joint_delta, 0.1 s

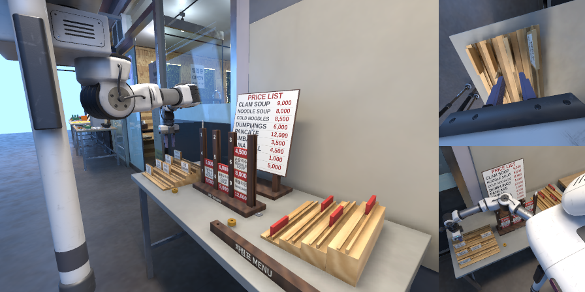R joints -19 95 -100 68 -82 81 -4, 628 508 173, 1 1 -100, 100 0 1, 31. Torso joints 656. Base. Camera 132 -636 391, 59 78 -18, 80 -61 -1

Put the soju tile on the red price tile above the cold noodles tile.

R503501501504500499501500 B499524501
